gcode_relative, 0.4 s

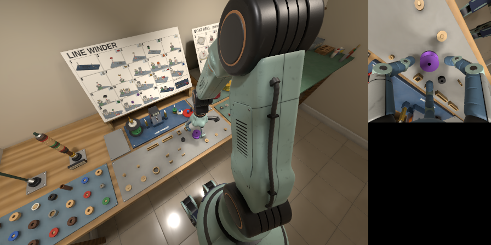R 338 -109 51, -1 0 -100, -35 94 1, 69, tips 0 -42 146, 37 21 147, -37 21 146. Base. Camera 37 171 669, 50 -32 -80, -53 -85 0

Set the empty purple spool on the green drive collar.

G91 G1 X-0.2 Y-0.1 Z-18.8 A-0.3 B-0.4 C0.0 S53.2
M100 (thumb) 0.0 6.6 0.1
M100 (index) -5.9 -2.6 0.1
M100 (middle) 4.8 -2.5 0.1
